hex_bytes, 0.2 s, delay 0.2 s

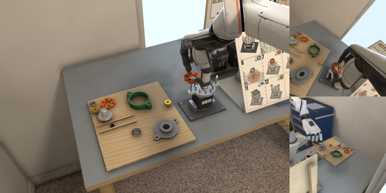R 120 480 608, -1 100 0, -31 -1 95, 27, tips 22 33 159, 23 99 160, 9 64 89, -14 61 80, -31 59 72. Camera 635, -5 67 74, 100 7 0

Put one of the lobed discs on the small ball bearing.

7698168AD800800800E9A800800800800800800800800800800800800800800800
